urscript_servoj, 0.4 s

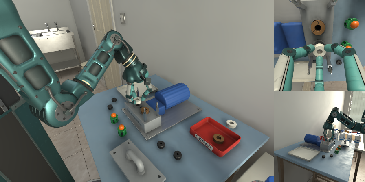R joints -65 2 118 -34 -96 -132, 272 274 98, 0 0 -100, -99 -10 0, 27, tips 0 -22 152, 20 12 152, -18 11 152. Torso joints 781. Base. Camera 363 -206 435, -16 84 -52, 99 14 -6
servoj([-1.1397, 0.0426, 2.0619, -0.5883, -1.6776, -2.3011])
rq_move(208)
set_thumb([0.000, -0.022, 0.152])
set_index([0.020, 0.012, 0.152])
set_middle([-0.018, 0.011, 0.152])
set_torso([0.781])
set_base([0.000, 0.000, 0.0000])

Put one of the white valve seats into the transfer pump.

servoj([-1.1408, 0.0395, 2.0562, -0.5893, -1.6685, -2.2942])
rq_move(233)
set_thumb([0.000, -0.009, 0.146])
set_index([0.005, 0.003, 0.145])
set_middle([-0.002, 0.001, 0.143])
set_base([0.000, 0.000, -0.0001])
